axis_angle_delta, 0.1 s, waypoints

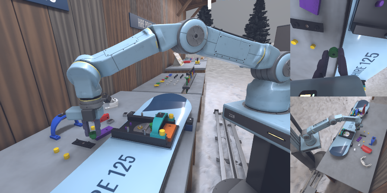R 766 -24 85, 2 0 -100, -95 31 -2, 24. Base. Camera 715 425 325, -25 -92 -30, -96 28 -7

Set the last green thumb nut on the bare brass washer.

position: -5.4 -0.5 3.0; rotation: -0.01 0.00 1.00 12.0; gripper: 1.5
base: 0.0 0.0 0.0
